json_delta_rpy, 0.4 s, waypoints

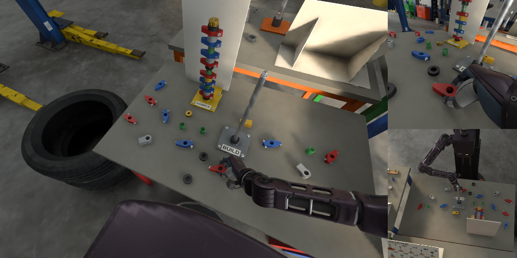R 330 15 732, -15 48 -87, 95 30 0, 13, tips 13 21 104, 12 57 105, 6 37 60, -8 34 54, -18 33 48. Base. Head 24 59. Camera 113 26 1335, 47 22 -85, 41 -91 0

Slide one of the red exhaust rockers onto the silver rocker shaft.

{"arm": {"position": {"x": -0.2, "y": 0.3, "z": 12.3}, "grip": 0.00, "thumb": {"thumb_x": 0.0, "thumb_y": 8.6, "thumb_z": -1.9}, "index": {"index_x": 1.2, "index_y": -7.9, "index_z": -1.9}, "middle": {"middle_x": 0.0, "middle_y": 0.0, "middle_z": -4.6}, "ring": {"ring_x": 0.0, "ring_y": 0.0, "ring_z": -2.8}, "little": {"little_x": 0.2, "little_y": 0.5, "little_z": -3.2}}, "base": {"forward": -0.3, "left": 0.0, "turn_left": 0.0}}
